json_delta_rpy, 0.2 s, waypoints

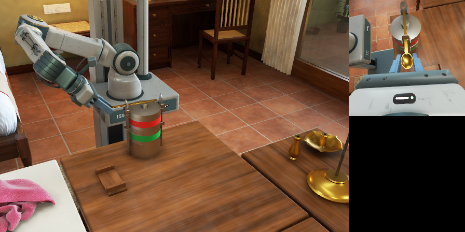R 428 -184 997, 6 68 -73, 99 -10 -1, 30. Base. Camera 1378 -484 1530, -75 43 -50, 49 87 2

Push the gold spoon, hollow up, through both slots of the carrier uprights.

{"arm": {"position": {"x": 0.8, "y": 4.8, "z": -0.3}, "grip": 0.00}, "base": {"forward": 0.1, "left": 0.0, "turn_left": 0.0}}
